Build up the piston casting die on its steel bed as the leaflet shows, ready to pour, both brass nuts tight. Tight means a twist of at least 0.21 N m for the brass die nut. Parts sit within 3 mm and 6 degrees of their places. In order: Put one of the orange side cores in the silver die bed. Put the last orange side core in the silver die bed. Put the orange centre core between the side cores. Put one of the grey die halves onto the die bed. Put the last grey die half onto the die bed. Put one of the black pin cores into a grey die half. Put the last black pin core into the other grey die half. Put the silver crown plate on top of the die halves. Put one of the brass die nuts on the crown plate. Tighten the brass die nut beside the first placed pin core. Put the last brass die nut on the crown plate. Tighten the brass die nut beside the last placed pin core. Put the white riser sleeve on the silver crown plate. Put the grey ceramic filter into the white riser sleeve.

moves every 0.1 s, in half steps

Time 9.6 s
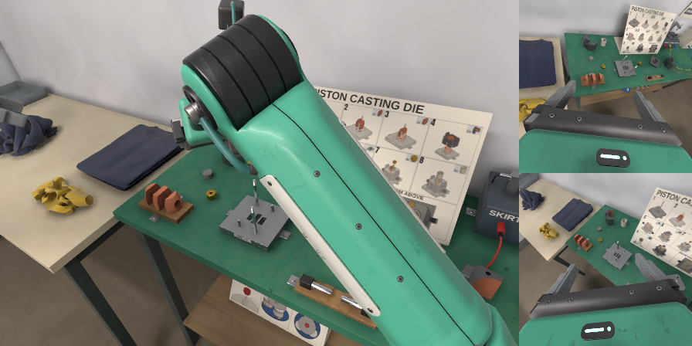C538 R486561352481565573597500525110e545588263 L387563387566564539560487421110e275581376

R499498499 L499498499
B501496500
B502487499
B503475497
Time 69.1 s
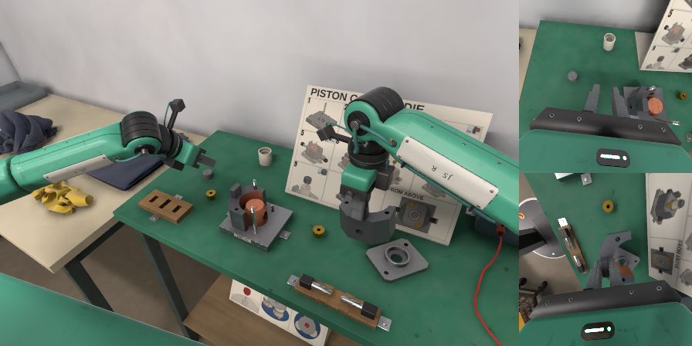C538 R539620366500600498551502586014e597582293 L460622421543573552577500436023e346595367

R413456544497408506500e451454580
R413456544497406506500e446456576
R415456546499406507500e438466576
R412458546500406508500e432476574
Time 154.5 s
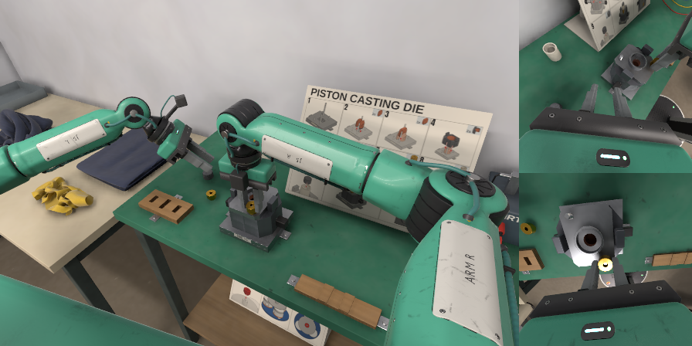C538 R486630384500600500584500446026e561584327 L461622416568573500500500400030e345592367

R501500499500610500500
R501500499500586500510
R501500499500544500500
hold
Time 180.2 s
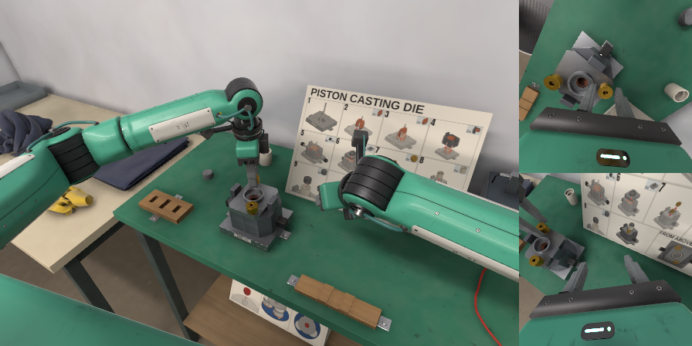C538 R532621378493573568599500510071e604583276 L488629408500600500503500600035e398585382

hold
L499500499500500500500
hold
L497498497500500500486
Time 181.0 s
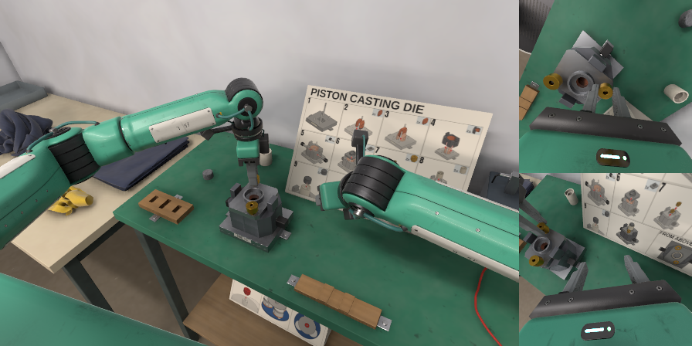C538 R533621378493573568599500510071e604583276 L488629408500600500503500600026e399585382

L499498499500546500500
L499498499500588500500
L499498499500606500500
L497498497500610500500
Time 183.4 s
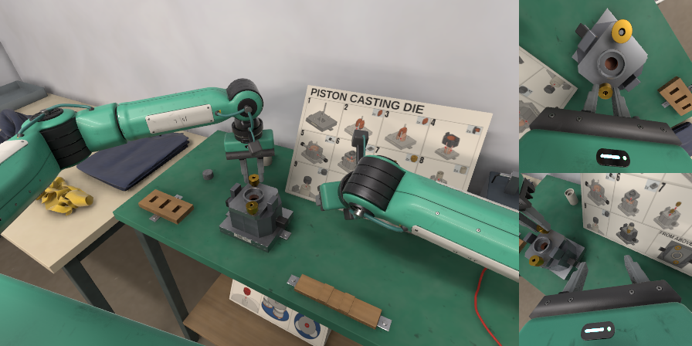C538 R533621378493573568599500510071e604583276 L488630408500600500400500509025e397575383

L497498500499612501500
L497498500500610500500
L497498500500610500500
L497498500500604500510
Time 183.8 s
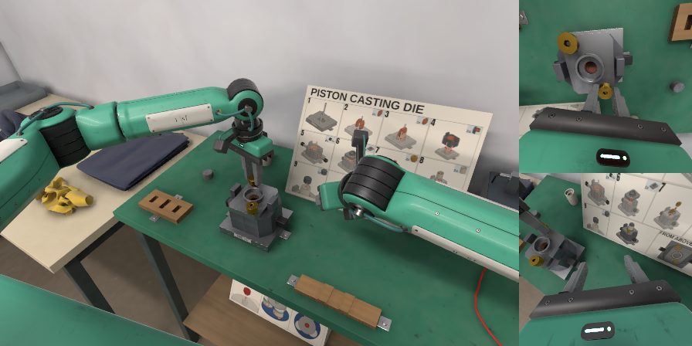C538 R533621378493573568599500510071e604583276 L488630408500600500431500572025e398574383

L497498500500566500500
L499498499500524500500
hold
L497498497500492500500
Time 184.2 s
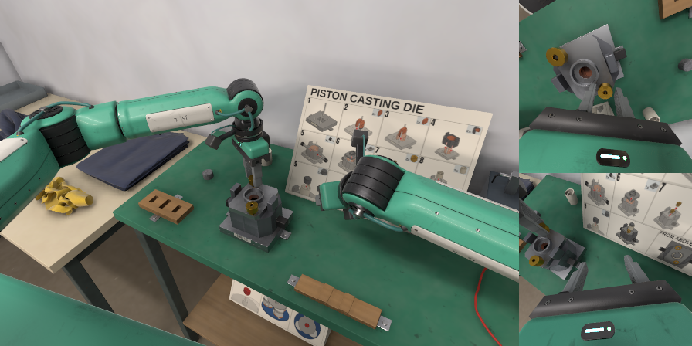C538 R532621378493573568599500510071e604583276 L488630408499600500455500589035e398574383

L497498497500454500500
L499498499500412500500
L499498499501392499500
L499498499501390499500
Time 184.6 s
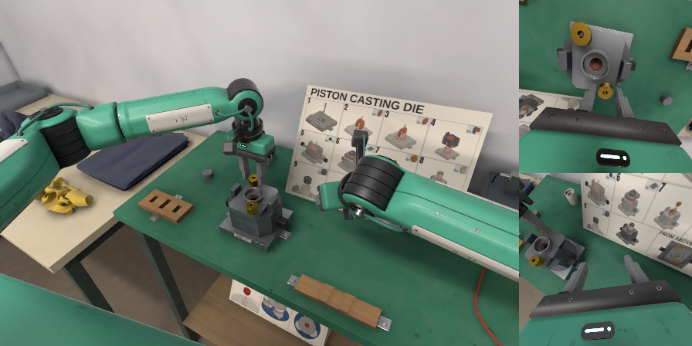C538 R533621378493573568599500510071e604583276 L488630408500600500411500545035e398575383

L499498499500390500500
L499498499500388500500
L497500497500388500500
L497500497500390500500
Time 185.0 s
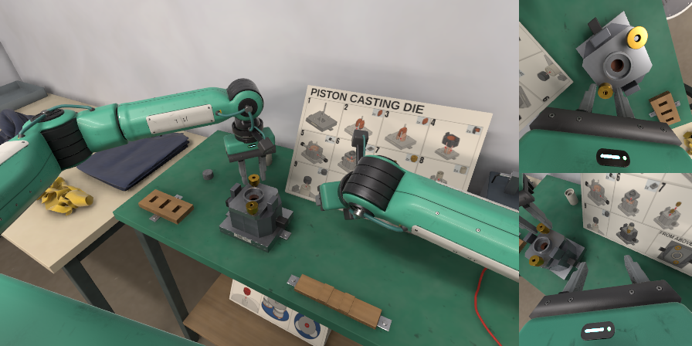C538 R533621378493573568599500510071e604583276 L488630408499600500407499465035e398576383

L497498497500390500500
L499498499500388500500
L499498499500388500500
L499498499500390500500
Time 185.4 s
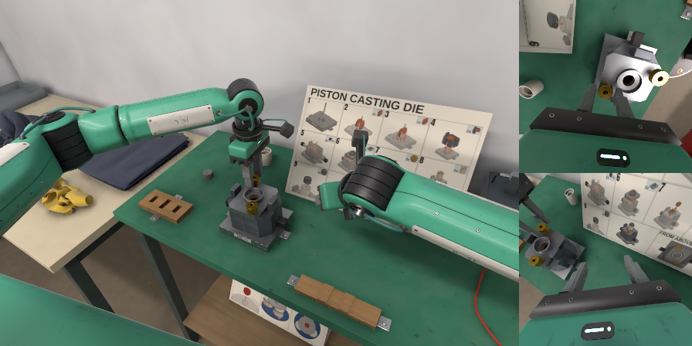C538 R533621378493573568599500510071e604583276 L488630408499600499454499411035e398577383

L497498497501390501500
L496498499501388501500
L499498499501388499500
L499498499501390499500
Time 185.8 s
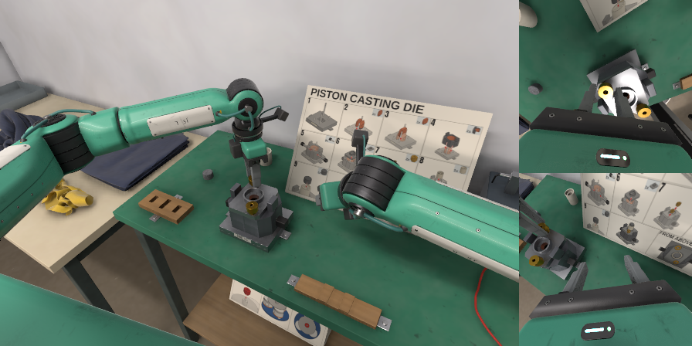C538 R533621378493573568599500510071e604583276 L488630408500600500543500410035e398578383

L497498497500390500500
L497498497500390500500
L499498499500388500500
L499498499500388500500
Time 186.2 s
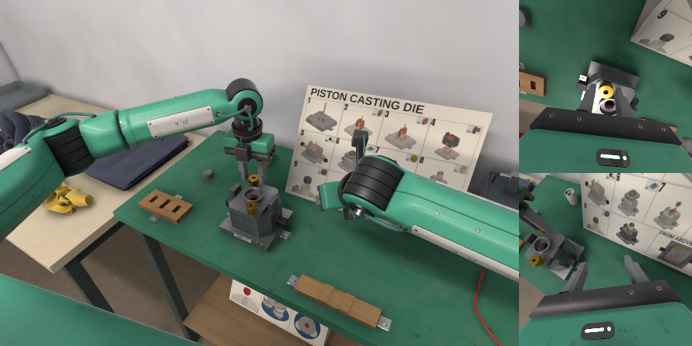C538 R533621378493573568599500510071e604583276 L488630408500600499596500471035e398580383

L499498499501390501500
L499498499501390501500
L499498499500390500500
L497500497500388500500
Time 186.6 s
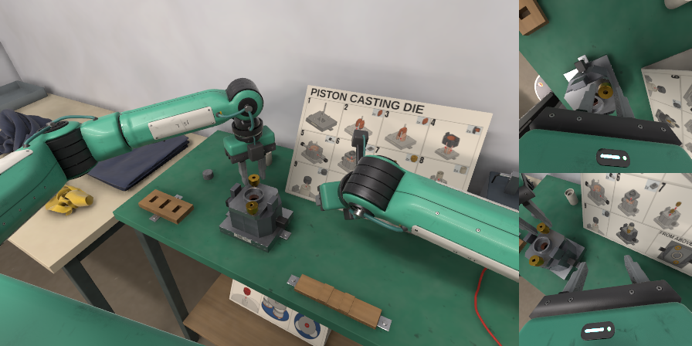C538 R533621378493573568599500510071e604583276 L488630408500600500591500541035e398582383

L496500499500388500500
L499498499500390500500
L499496499500390500500
L499498499500396500500
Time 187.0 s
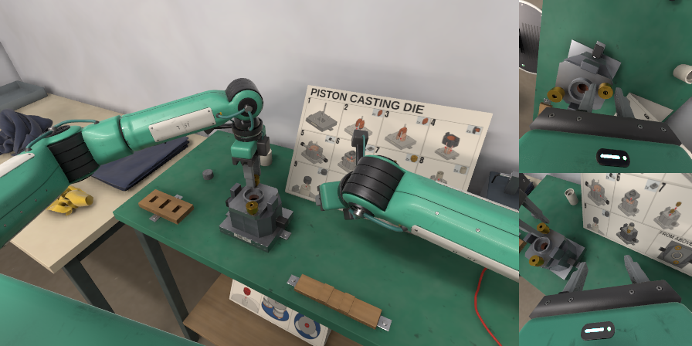C538 R533621378493573568599500510071e604583276 L488630408500600500522500598035e398584382

L499500499500434500500
hold
hold
L496498499500500500500
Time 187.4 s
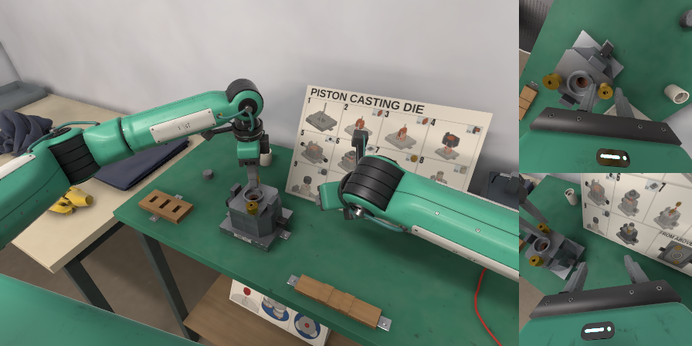C538 R533621378493573568599500510071e604583276 L488630408500600500502500600035e399585382

hold
L499496499500500500486
L499496499
L499496499
hold
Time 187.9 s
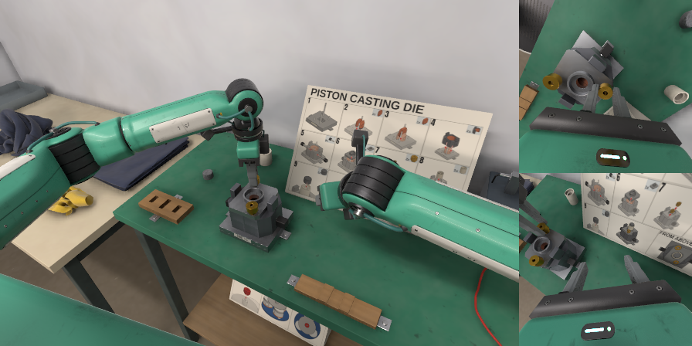C538 R532621378493573568599500510071e604583276 L488630408500600500502500600027e399585382

L499494499500508500492
L499494499500546500500
L499496499501588499500
L499496499501606499504
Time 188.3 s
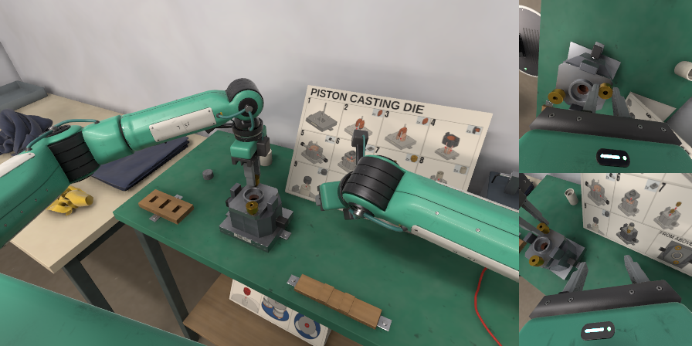C538 R532621378493573568599500510071e604583276 L488630408500600500544500590025e399584382

L497496497500610500500
L497496497500612500500
L497496497499612499500
L497496497499610499500
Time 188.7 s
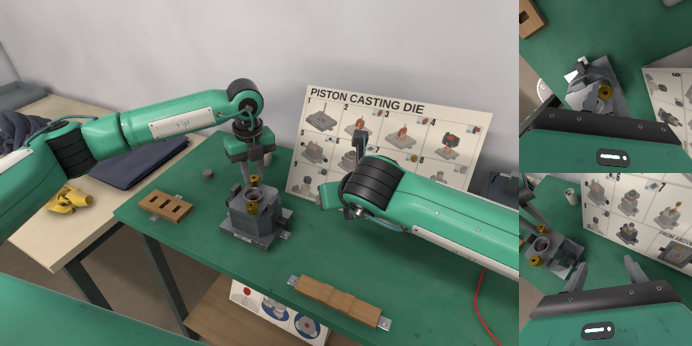C538 R533621378493573568599500510071e604583276 L488630408500600500596501528025e398582383

L497496497500610500500
L497496497500612500500
L497496497500612500500
L497496497499612499500
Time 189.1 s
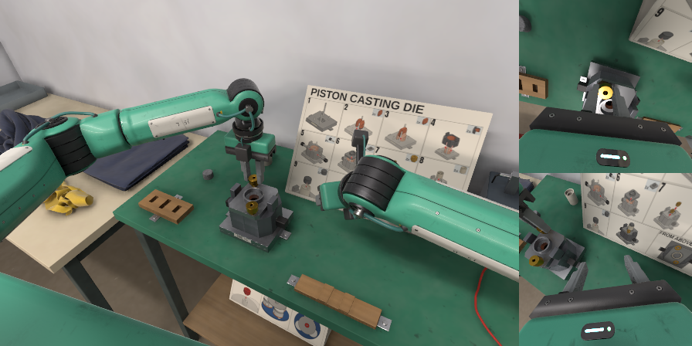C538 R533621378493573568599500510071e604583276 L488630408499600500586501448025e398580383

L497496497499610499500
L496496499499610499500
L496496499500612500500
L496496499500612500500
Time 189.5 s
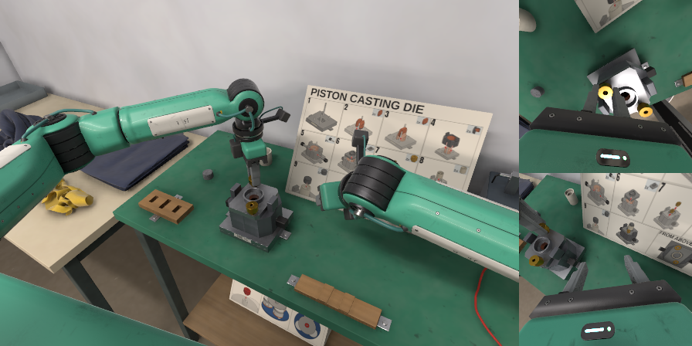C538 R533621378493573568599500510071e604583276 L488630408499600500520500402025e398578383

L496496499500610500500
L496496499500610500500
L496496499500610500500
L496496499500612500500
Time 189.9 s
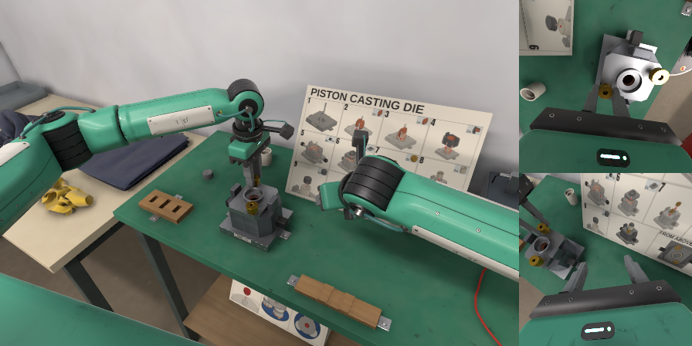C538 R533621378493573568599501510071e604583276 L488630408499600500442500419025e398577383

L496496499499612501500
L496496499499612501500
L496496499500610500500
L496496499500610500500
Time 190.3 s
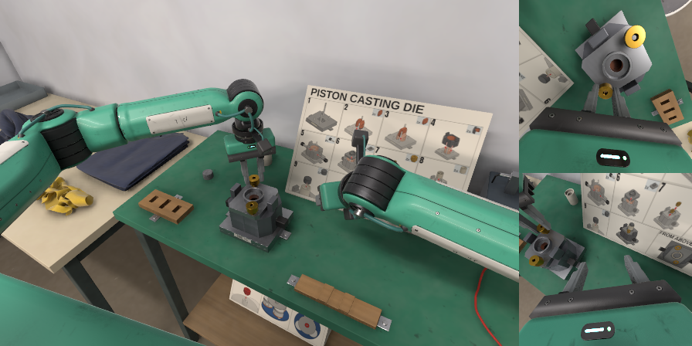C538 R533621378493573568599501510071e604583276 L488630408500600500401500488025e398576383

L496496499499612501500
L497496500499612501500
L497496500500610500500
L497496500500610500500
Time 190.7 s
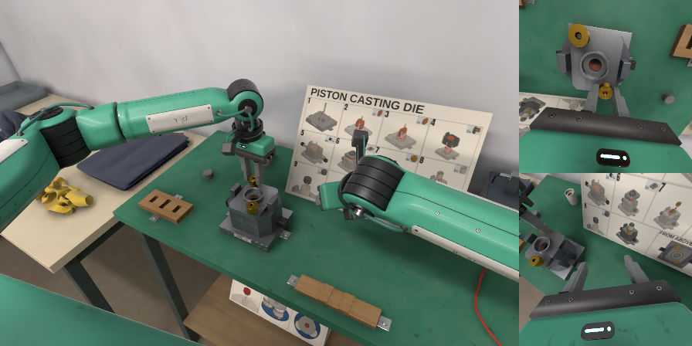C538 R533621378493573568599500510071e604583276 L488630408499600500424500565025e398575383

L497496500500604500510
L497496500500566500500
L499496499500524500500
hold
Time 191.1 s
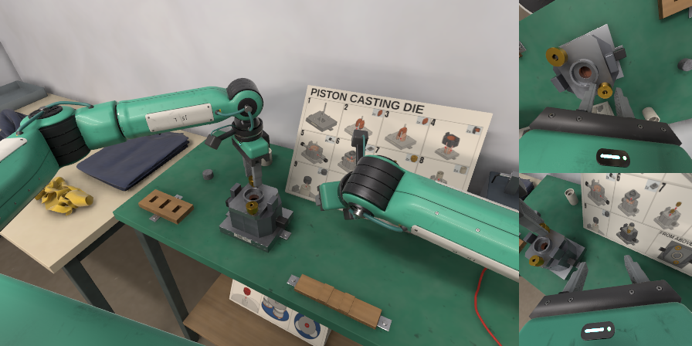C538 R532621378493573568599500510071e604583276 L488630408500600500455500590035e398574383

L497500497500492500500
L497500497500454500500
L497498497500412500500
L499498499500392500500
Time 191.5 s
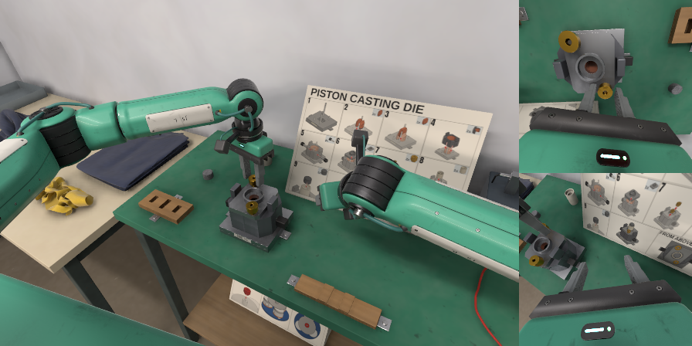C538 R532621378493573568599500510071e604583276 L488630408499600500422499562035e398574383

L499498499500390500500
L499498499500390500500
L499498499500388500500
L497498497500388500500
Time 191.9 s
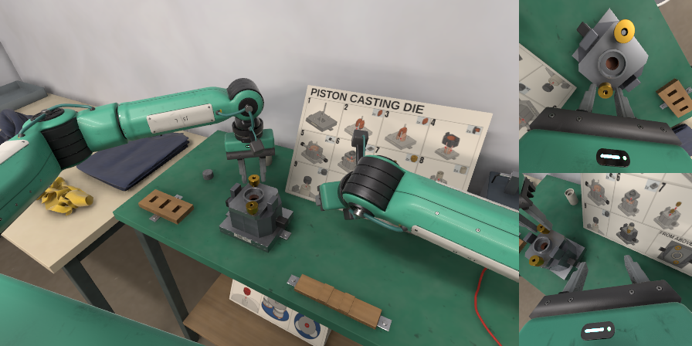C538 R533621378493573568599500510071e604583276 L488630408499600500401499484035e398575383

L497498497501390501500
L496498499501390501500
L499498499501388499500
L499498499501388499500
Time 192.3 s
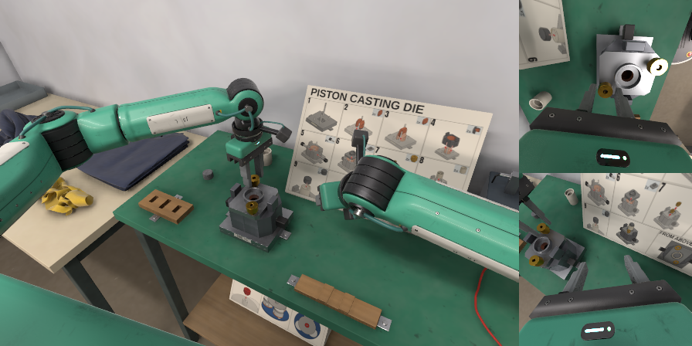C538 R533621378493573568599500510071e604583276 L488630408499600500445500417035e398576383

L499500499500390500500
L499498499500390500500
L499498499500390500500
L497498497501388501500
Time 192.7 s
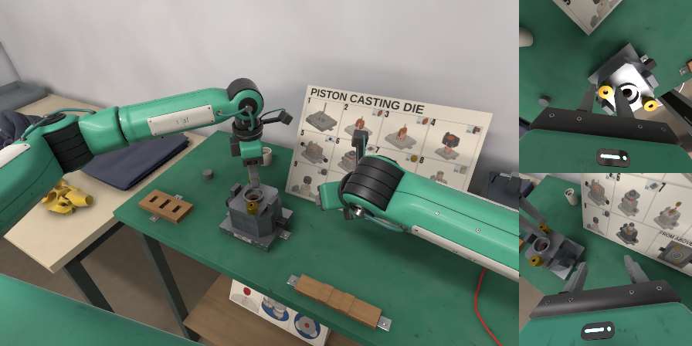C538 R533621378493573568599500510071e604583276 L488630408499600499524499403035e398578383

L497498497501388501500
L499498499500390500500
L499498499500390500500
L497498497501388501500
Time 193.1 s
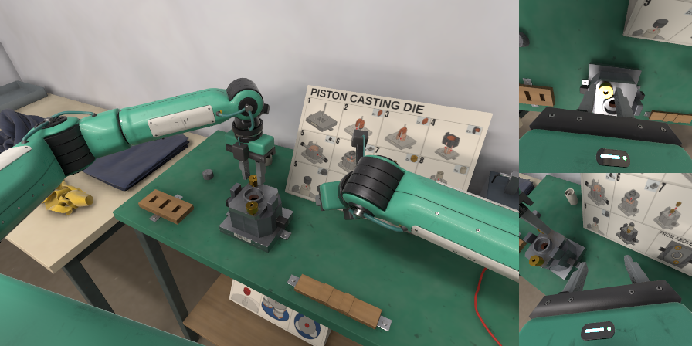C538 R532621378493573568599500510071e604583276 L488630408499600499588500452035e398579383

L497498497503388500500
L499498499501390499500
L497498500500390500500
L499498499500390500500
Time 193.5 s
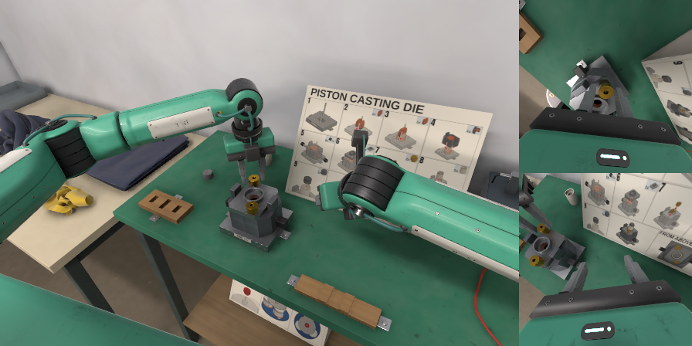C538 R532621378493573568599500510071e604583276 L488630408500600500598500522035e398581383

L499498499500390500500
L497500497500388500500
L497500497500388500500
L499498499500390500500
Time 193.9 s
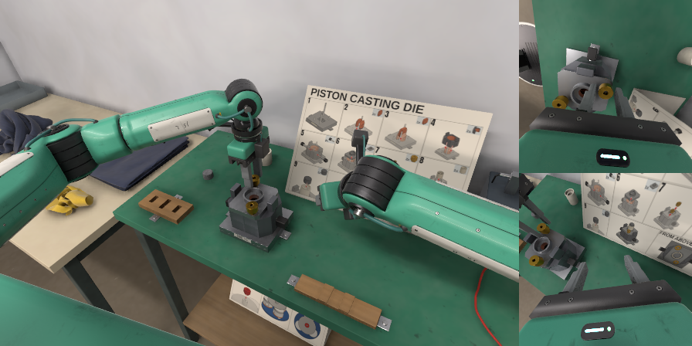C538 R532621378493573568599500510071e604583276 L488630408500600500541500591035e398583382

L499496499500398500500
L499498499500434500500
hold
hold
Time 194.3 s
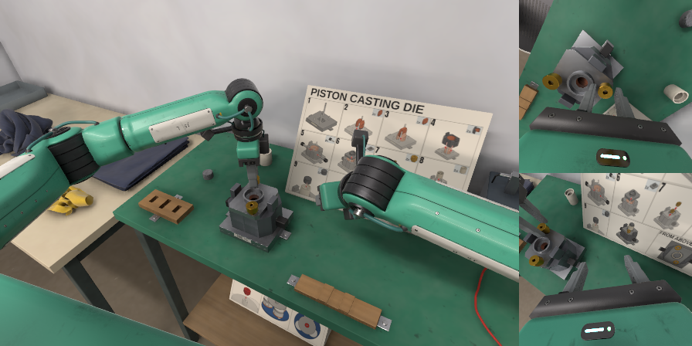C538 R533621378493573568599500510071e604583276 L488630408500600500502500600035e398585382

hold
L497498497500500500486
hold
hold
hold
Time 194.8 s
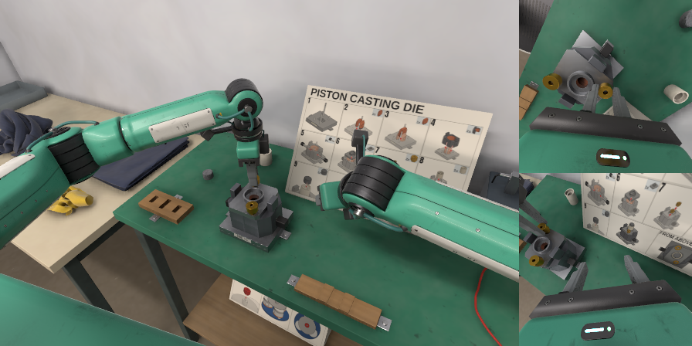C538 R533621378493573568599500510071e604583276 L488630408500600500502500600027e398585382

L499498499500526500500
L499498499500572500492
L499498499500604500504
L497498497500616500500
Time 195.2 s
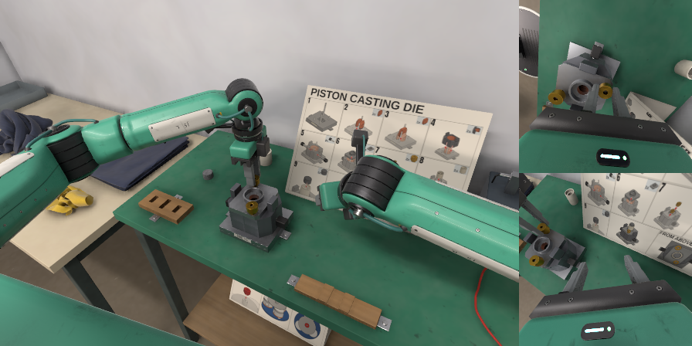C538 R532621378493573568599500510071e604583276 L488630408500600500546500589025e398583382

L497498497500616500500
L497498497500616500500
L497498497500618500500
L497498497500618500500
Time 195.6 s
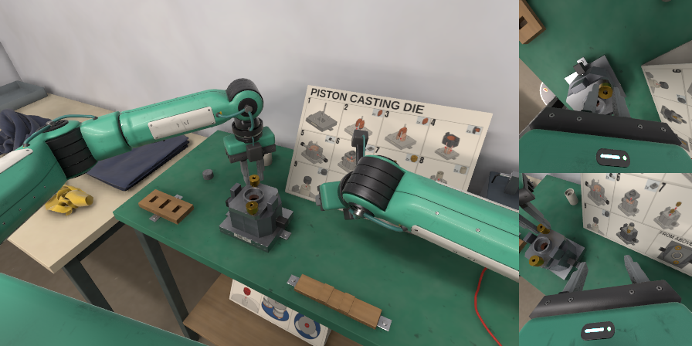C538 R533621378493573568599500510071e604583276 L488630408500600500594500533025e398581383

L497498497500616500500
L497498497500616500500
L497498497500616500500
L497498497500616500500
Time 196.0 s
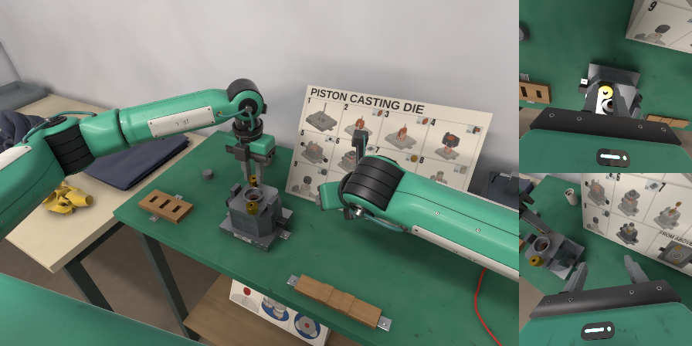C538 R533621378493573568599500510071e604583276 L488630408500600500580500440025e398579383

L496498499499616501500
L496498499499616501500
L496498499500616500500
L496498499499618499500
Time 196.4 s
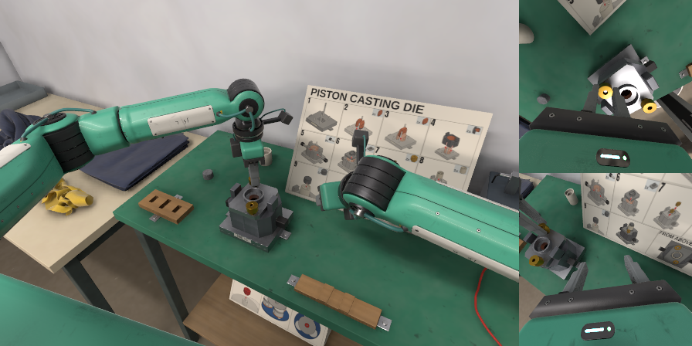C538 R533621378493573568599501510071e604583276 L488630408499600500506500400025e398578383

L496498499499618499500
L496498499500616500500
L496498499500616500500
L496498499500616500500
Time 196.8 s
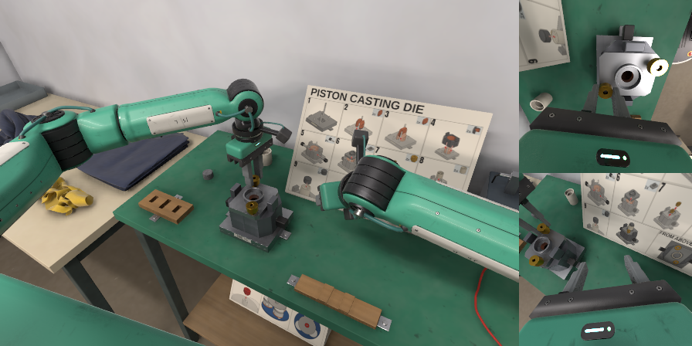C538 R533621378493573568599500510071e604583276 L488630408500600500428500431025e398576383

L496498499500600500500
L496498499500570500500
L496498499500550500500
L497498500500542500500
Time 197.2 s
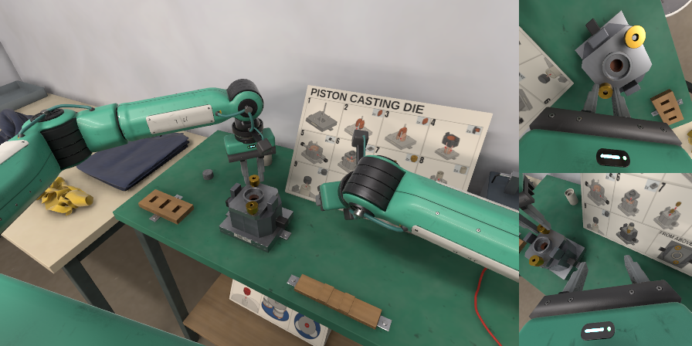C538 R533621378493573568599501510071e604583276 L488630408500600500402500478025e398576383

L497498500500542500500
L497498500500542500500
L497498500500542500500
L497498500500542500500
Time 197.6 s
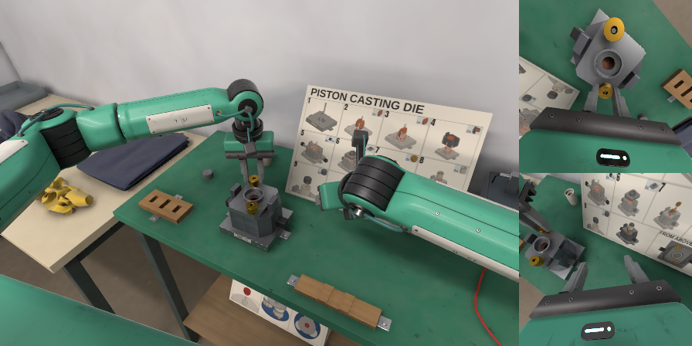C538 R533621378493573568599500510071e604583276 L488630408500600500401500514025e398575383

L497498500500540500500
L497498500500540500500
L497498500500542500500
L497498500500542500500
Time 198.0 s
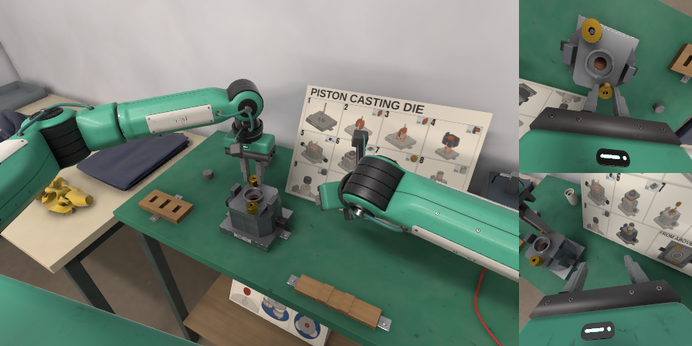C538 R533621378493573568599500510071e604583276 L488630408500600500408500539025e398575383

L497498500500536500500
L499498499500494500500
hold
hold
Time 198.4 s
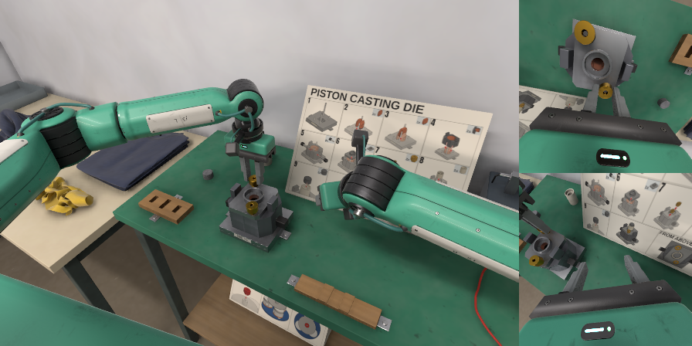C538 R532621378493573568599500510071e604583276 L488630408499600500412500548025e398575383

hold
hold
L499498499500516500500
L499498499500528500500
L499498499500522500500
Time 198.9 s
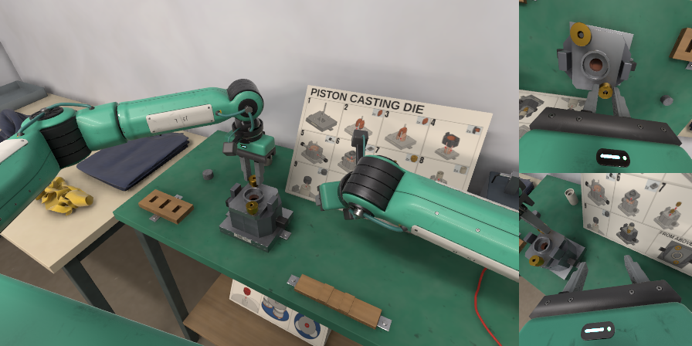C538 R532621378493573568599500510071e604583276 L488630408499600500416500554025e398575383

hold
hold
L499498499501502499511
hold
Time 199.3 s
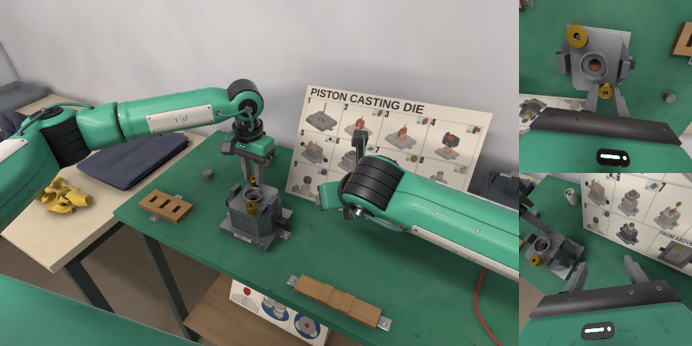C538 R532621378493573568599500510071e604583276 L488630408499600500419500559025e398575383

L497498497500502500500
hold
hold
hold
L497488500501498499500
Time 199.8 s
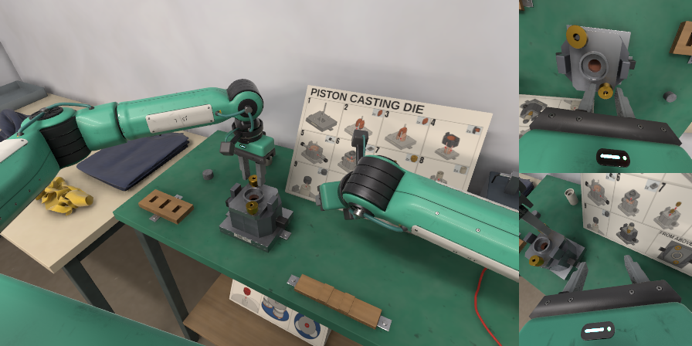C538 R533621378493573568599500510071e604583276 L488630408500600500420500560036e398575383

L497476503501494499500
L497468511503480494500
L496470521503464489500
L495484534505446483500
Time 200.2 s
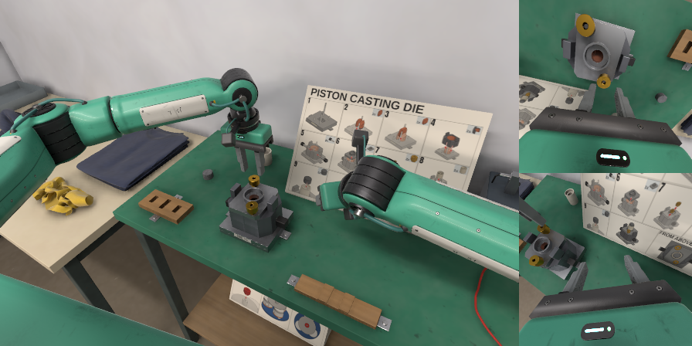C538 R533621378493573568599501510071e604583276 L488625410504600502412502547036e396573383

L495500545505430477522
L495510551502420472500
L494512555499414469500
L496512557494414466500
